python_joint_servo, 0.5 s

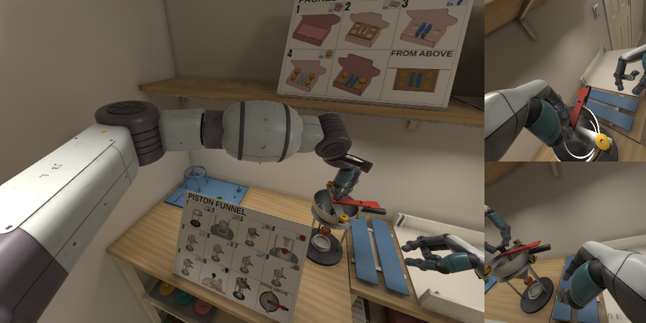R joints 58 100 -80 119 17 1 125, 517 -445 175, 27 71 -65, 93 -36 0, 10, tips 21 37 153, 23 80 154, 8 54 93. L joints 104 12 -94 95 69 -56 43, 642 -258 289, 1 -1 -100, -67 75 -1, 17, tips 22 -39 153, 30 -76 154, 5 -76 154. Torso joints 553. Base. Camera 137 10 696, 85 9 -52, 10 -99 0
right.servo_j([1.004, 1.738, -1.402, 2.080, 0.293, 0.016, 2.178])
right.gripper.move(0.010)
right.move_thumb(0.021, 0.037, 0.153)
right.move_index(0.023, 0.080, 0.154)
right.move_middle(0.008, 0.054, 0.093)
left.servo_j([1.822, 0.213, -1.645, 1.666, 1.203, -0.986, 0.752])
left.gripper.move(0.017)
left.move_thumb(0.022, -0.039, 0.153)
left.move_index(0.030, -0.076, 0.154)
left.move_middle(0.005, -0.076, 0.154)
torso.move(0.553)
base.move(0.000, 0.000, 0.000)

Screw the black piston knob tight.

right.servo_j([1.002, 1.738, -1.400, 2.079, 0.293, 0.017, 2.178])
right.move_thumb(0.021, 0.036, 0.153)
left.servo_j([1.731, 0.223, -1.541, 1.526, 1.615, -0.930, -0.100])
left.gripper.move(0.002)
left.move_thumb(0.024, -0.059, 0.147)
left.move_index(0.029, -0.064, 0.150)
left.move_middle(0.006, -0.069, 0.152)
